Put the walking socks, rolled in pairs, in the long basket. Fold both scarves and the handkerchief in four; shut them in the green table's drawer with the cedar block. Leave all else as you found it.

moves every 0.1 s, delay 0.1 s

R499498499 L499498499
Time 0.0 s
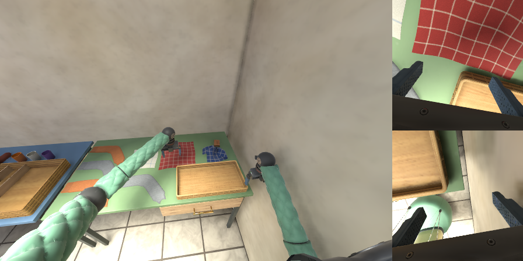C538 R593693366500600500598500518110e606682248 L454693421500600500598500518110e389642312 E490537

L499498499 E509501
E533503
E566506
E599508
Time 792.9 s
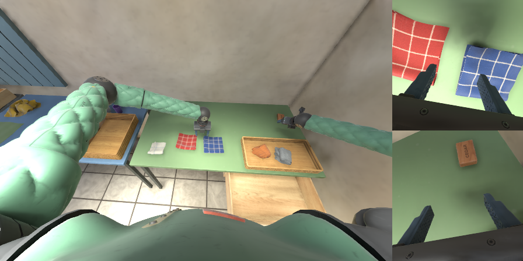C553 R667687416517579559596500472084e684581276 L510696390500600500600500498069e401581361 E500552

R524515533
R523517533
R521518530501500499500
R518517526502500499500
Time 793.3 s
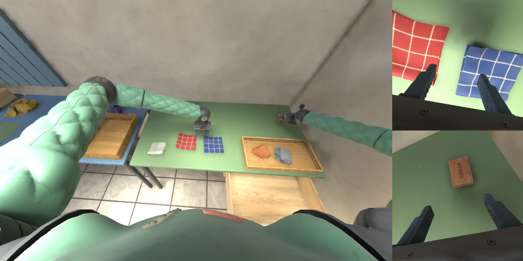C553 R678695430518578560596500472084e678588288 L510696390500600500600500498069e401581361 E500552

R514513521
R509508514e481512527
R504503506e486508520
R500499500e490506514
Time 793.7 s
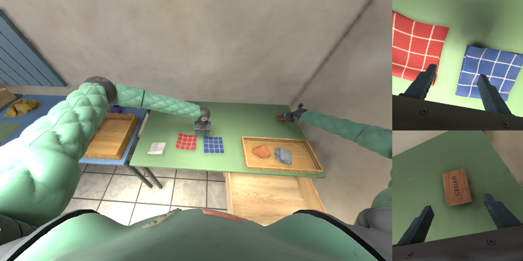C553 R684701439518577562596500472084e673592295 L510696390500600500600500497069e401581360 E500552

hold
hold
R498500501
R498502504
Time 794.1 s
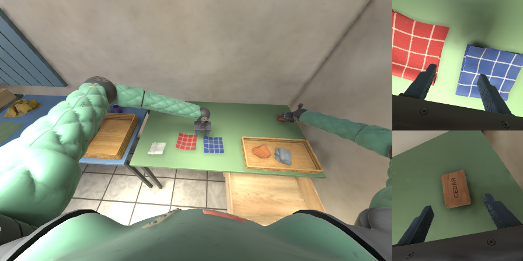C553 R684701439518577562596500472084e673592296 L510696390500600500600500497069e401581361 E500552

R498505506
R500506507500500500497
R499507509
R499508510
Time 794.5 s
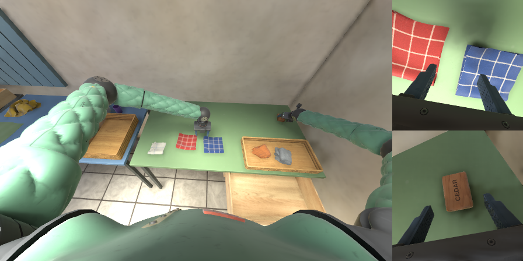C553 R684704442518577562596500472080e669595300 L510696390500600500600500498069e401581361 E500552

R500509509
R500509508500500500496
R500509508
R499509508501500499497
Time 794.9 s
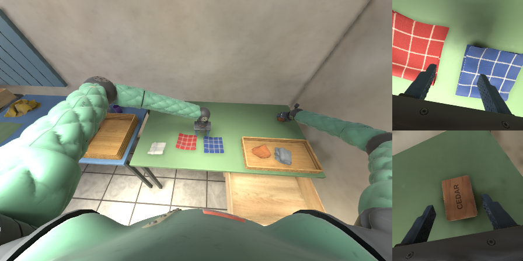C553 R685708447518577562596500472077e665598304 L510696390500600500600500498069e401581360 E500552

R500508506
R499508505
R499505503
R498502501
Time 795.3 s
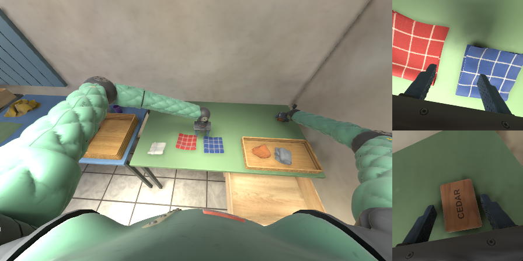C553 R686714451518576562596500472074e658603310 L510696390500600500600500498069e401581360 E500552

R499499499
hold
hold
R497496497500500500466
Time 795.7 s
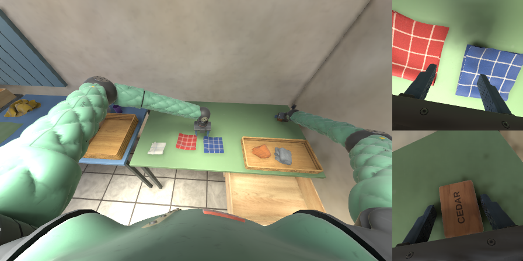C553 R686715452518576562596500472074e657603311 L510696389500600500600500497069e401581360 E500552

hold
hold
hold
hold
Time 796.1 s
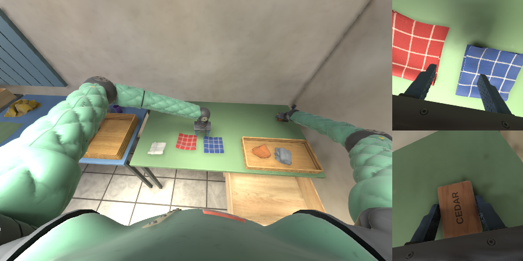C553 R686715452518576562596500472055e657603311 L510696390500600500600500498069e401581360 E500552

hold
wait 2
R497488495
R496480493
R496472489e510487497
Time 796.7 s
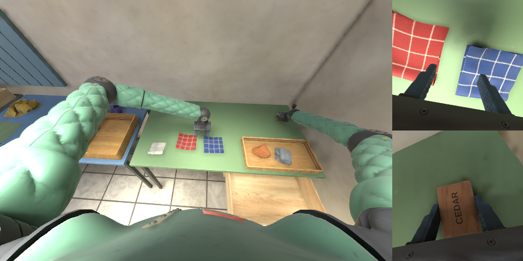C553 R686711451518576562596500472055e660601309 L510696389500600500600500497069e401581360 E500552

R494469485499501500500
R491468480
R486471475
R483474470
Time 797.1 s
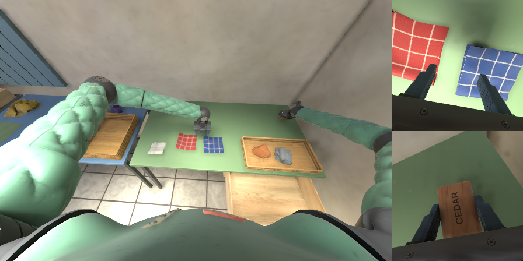C553 R683699444519577561596500471055e671592299 L510696389500600500600500498069e401581360 E500552

R479477466
R475479461 L499499499
R473480460
R471483458e513489477
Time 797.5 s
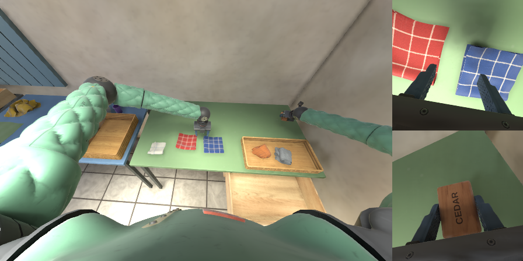C553 R673690429519577561596499471055e680585284 L510696390500600500600500498069e401581361 E500552

R470485459e511489479
R469489458e509492480
R470492460500499500500
R471495461
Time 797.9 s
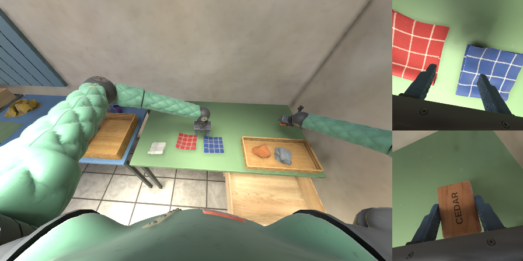C553 R661685412519577562596500472055e686580273 L510696390500600500600500498069e401581361 E500552

R473498462500498500500
R472498464500497500500
R472497464500497500500
R470497463500497500500
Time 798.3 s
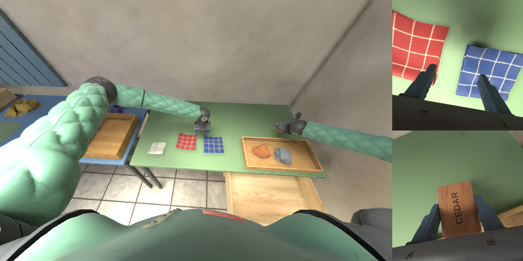C553 R649685397517577562597500475055e689577265 L510696390500600500600500498069e401581361 E500552

R470497462500497500500
R469498463500497501500
R469498463500497500500
R469498464500497500500
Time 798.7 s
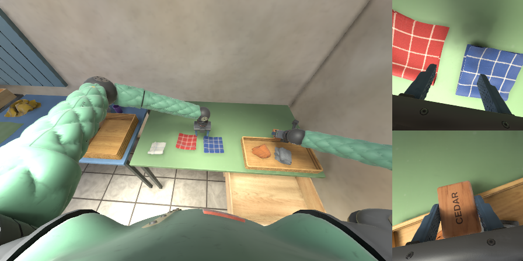C552 R637684381514576563598500479055e691574258 L510696390500600500600500498069e401581361 E500552

R468499462500497500500e501498497
R469498463500497500500
R471498467500497500500
R481499478
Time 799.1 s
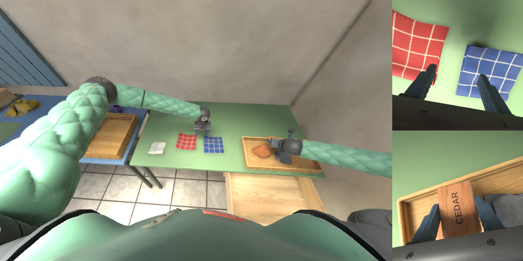C552 R624684366511576564599500483055e692572255 L510695390500600500600500497069e401581361 E500552

hold
hold
hold
R499498499
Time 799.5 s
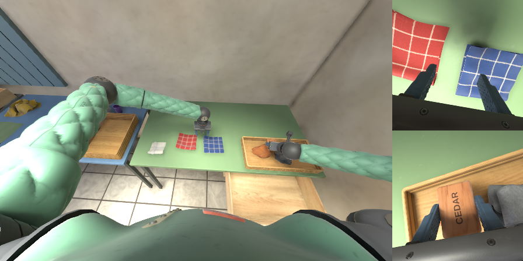C552 R622684364511577563599500484055e692572255 L510696391500600500600500498069e401581361 E500552

hold
R499497498
hold
hold
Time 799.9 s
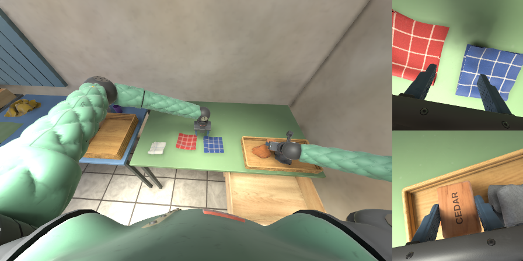C552 R622684364511576564599500484055e692572255 L510695390500600500600500498069e401581361 E500552

R499498499
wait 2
R487499485500498500500
R475500471500496500500
R470499464500496500500
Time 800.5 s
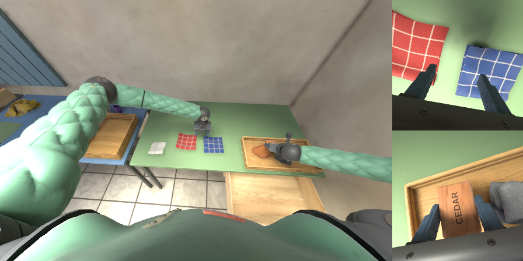C553 R617684358509577564599500487055e692572253 L510696390500600500600500498069e401581361 E500552

R469498463500497500500
R470499464500497500500
R471499465500497500500
R472499465500497500500
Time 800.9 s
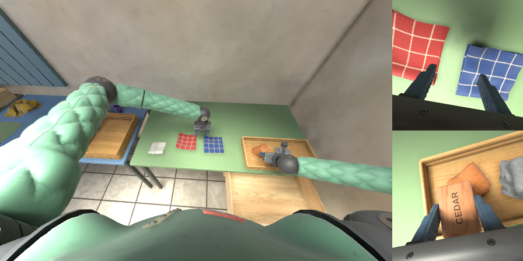C552 R605684344506576564600500491055e692574252 L510695391500600500600500498069e401581362 E500552

R472499464500497500500
R473501464500498500500
R473504463500498500500
R473511462e495519507
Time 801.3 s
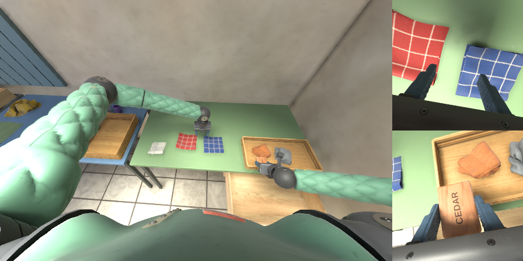C552 R594685328504577564600500495055e691578251 L510696391500600500600500497069e401581362 E500552

R472519460
R474526463
R478530468
R485532478
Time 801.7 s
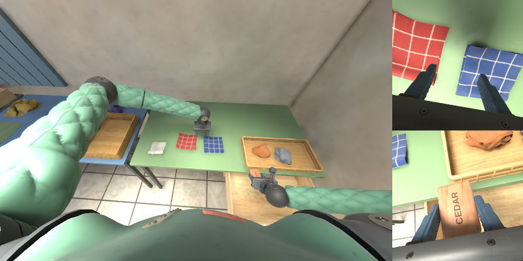C552 R583696313503576564600500495055e688591254 L510696391500600500600500497069e402581362 E500552

R490533489
R494537496e489525510
R496543499e488526511
R497545501e487526511
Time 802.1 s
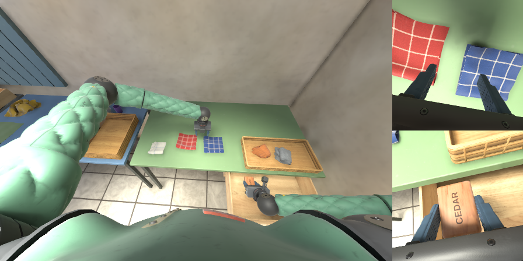C552 R581712311503576564600500495055e683603257 L510696391500600500600500497069e402581362 E500552

R497547502
R498545504
R499542507
R501536513
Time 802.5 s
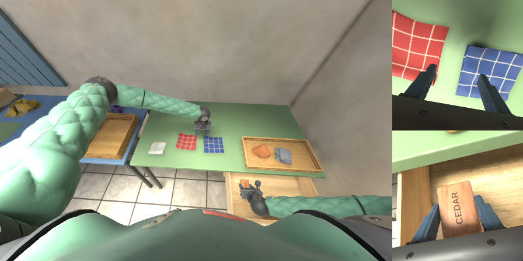C552 R580730312503576564600500495055e678612259 L510696391500600500600500498069e402581362 E500552

R501530516e488516513
R500523516
R500515512
R500507507
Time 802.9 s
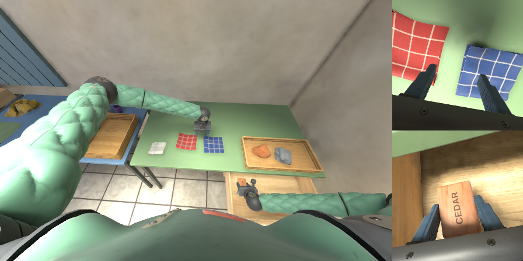C552 R581744320503577564600500495055e672621263 L510696391500600500600500498069e402581362 E500552

hold
hold
hold
hold
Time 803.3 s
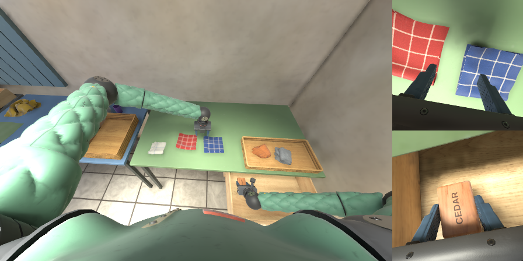C552 R581744320503577564600500495055e672621263 L510696391500600500600500497069e402581362 E500552

hold
R500499500
hold
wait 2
R499502503
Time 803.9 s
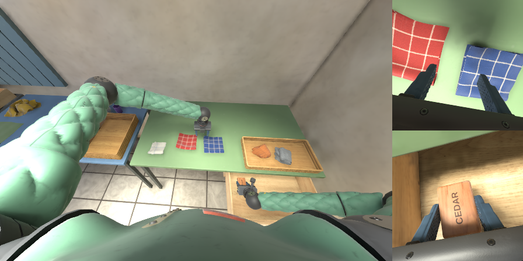C552 R581744320503577564600500495055e672621263 L510696391500600500600500498069e402581362 E500552

R500506506500501500500
R500508508
R499507508
R499507508
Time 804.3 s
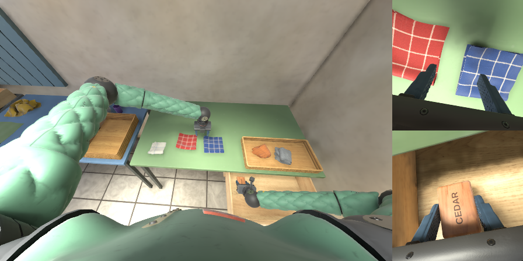C552 R581748324504577564600500494055e671623264 L510696391500600500600500498069e402581362 E500552

R500506507
R500503504
hold
hold
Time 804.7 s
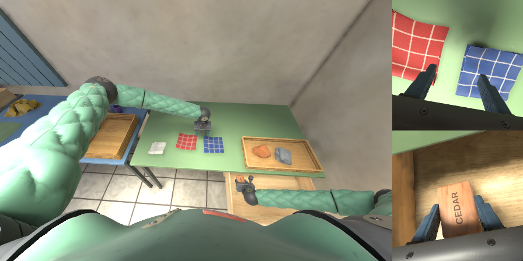C552 R581750326504577564600500494055e670624265 L510696391500600500600500498069e402581362 E500552

R499498499
hold
R499500499
R499502499
R499503499
R499503499e497502506
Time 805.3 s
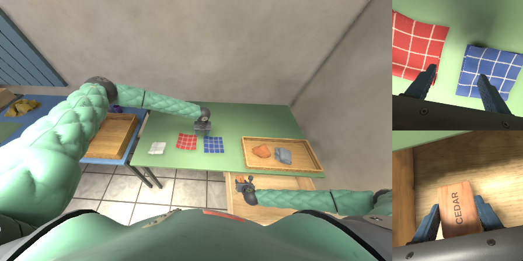C552 R581751326504577564600500494055e669625265 L510696391500600500600500498069e402581362 E500552

R499503499
R499503500
R499503499
R499503499
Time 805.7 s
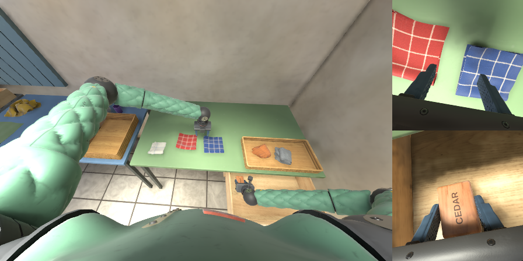C552 R581753326504577564600500494055e668626266 L510696391500600500600500498069e402581362 E500552

R500503499
R500503499
R500503499
R499503499
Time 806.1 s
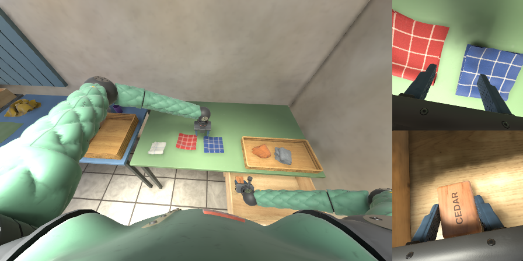C552 R581755326504577564600500494055e668627266 L510696391500600500600500497069e402581362 E500552

R499503499
R499503499
R499503499
R499498499
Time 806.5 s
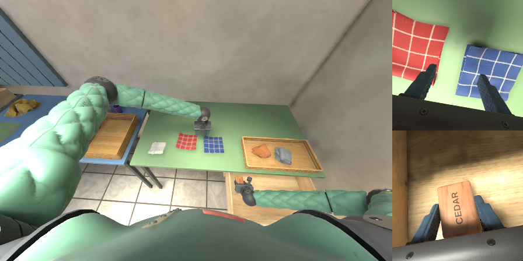C552 R581756326504576564600500494055e667628266 L510696391500600500600500498069e402581362 E500552

hold
hold
hold
hold
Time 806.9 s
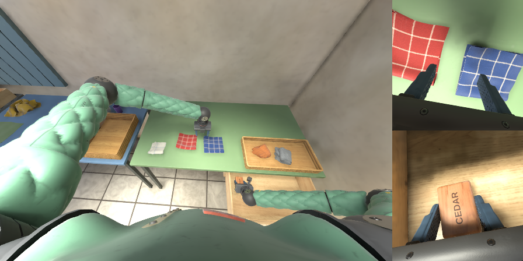C552 R581756326504577564600500494055e667628266 L510696390500600500600500498069e402581362 E500552

hold
R499498499500500500510
R499498500500500500519
hold
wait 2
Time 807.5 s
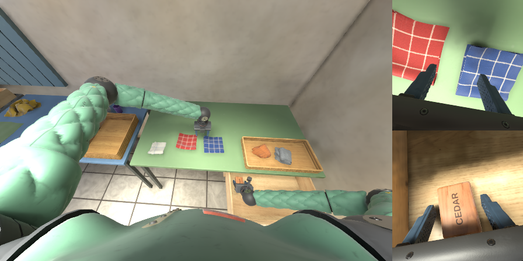C552 R581756326504577564600500494074e667628266 L510696391500600500600500498069e402581362 E500552

R500498499
R500496497
R499495496
hold
hold
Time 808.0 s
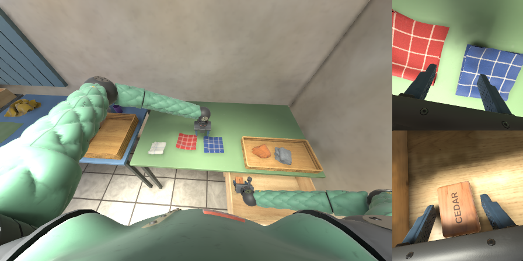C552 R581755325504577564600500494074e667627265 L510696391500600500600500498069e402581362 E500552

hold
R499494494 L502499498
R499488488 L504499497
R499482482 L508500495
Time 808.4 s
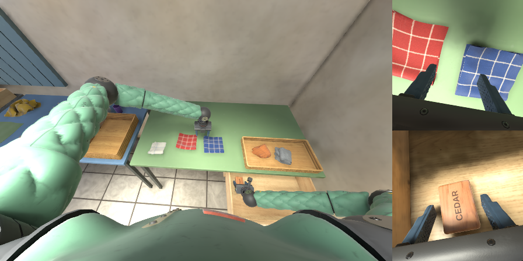C552 R581753323504577564600500494074e669626264 L511696390500600500600500498069e403581362 E500552

R499477479501500499500 L510501494
R498471481501498498500e510486496 L513502493500499500500
R498465486501497497500e512482499 L514503493
R496459490501495496500e512480499 L515504493
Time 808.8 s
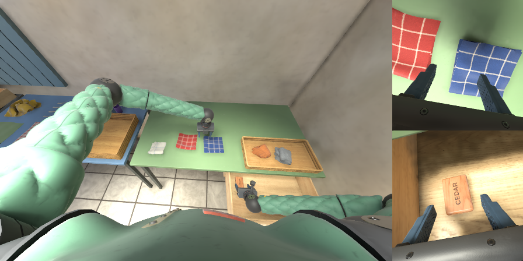C552 R581743316504576565600498496074e672622261 L516697388500600500600500498069e406583363 E500552

R496455491501494495497e513478498 L515504493
R495452492502493494500e512478498 L516504493
R494453493502493494500e511479499 L515505492500499500500
R494458495502493494500 L514505492
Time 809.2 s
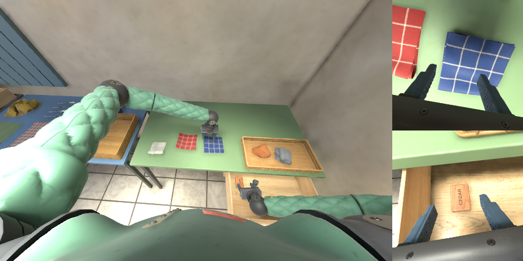C552 R579722312504575566599490506071e679611260 L524700385500600500600500499069e413586363 E500552

R493464497502493493500 L512505493
R492475498503493492500 L508504495
R490483500503492491497 L506504496
R486487501504492490500 L505503496
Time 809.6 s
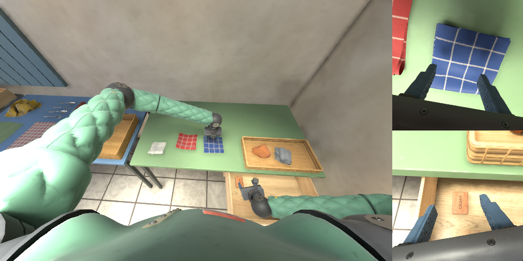C552 R576711312505572569596478516071e680608260 L528702383500600500600500499069e417589363 E500552

R481488502505491489500 L504503496
R477490502505491488500e488517516 L503503497
R474491503505491488500 L503503497
R471492503505491488500 L503503497
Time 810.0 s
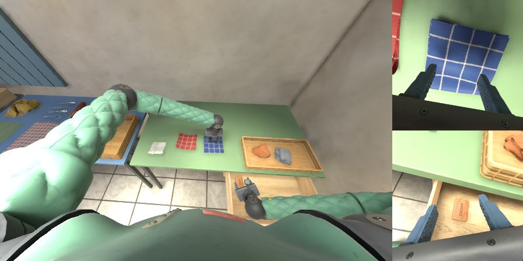C552 R567707313507566575588461527068e675616265 L530704382500600500600500499069e419591363 E500552

R469492503505490488500 L503503496e509504500
R469493503505490489497 L502503497e508503500
R468493503505491489500 L502503497
R470494503504491488500e479520520 L501503498
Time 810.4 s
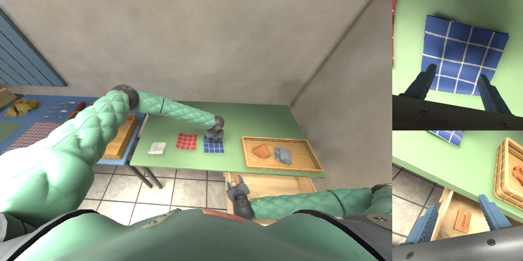C552 R554704315506559580576445535065e666626271 L531706381500600500600500499069e421591363 E500552

R471495502505491488500e479519520 L501503498
R475496502505491488500e481516518 L500503498
R478497502505492488500e482514515 L500503498
R481498502507494488500e481515514 L500503499
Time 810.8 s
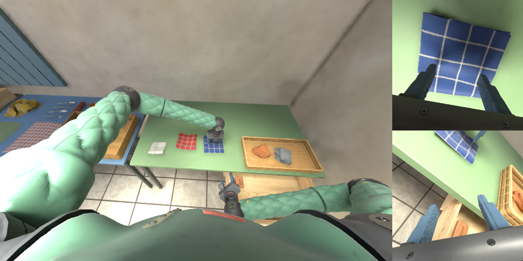C552 R543703316506552585559430539065e658634278 L532708381500600500600500499069e422593363 E500552

R483500501508495488500 L500503499
R483502500508496487500 L499503499
R483502501509496487500 L499503499
R484504501509496488500 L499504499
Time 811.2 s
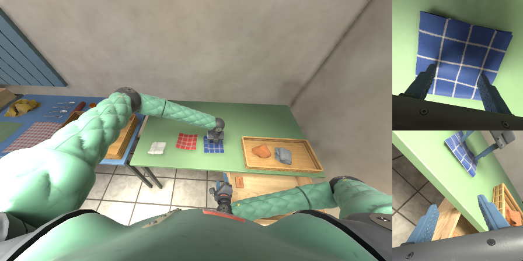C552 R536704317508540591542416533065e649642282 L532710381500600500600500499069e423594362 E500552

R485506501508496488500 L499503499
R485507501508496487500 L499503499
R485508501509495487500e482513504 L499504499
R487510500509495487500e486514495 L499504499
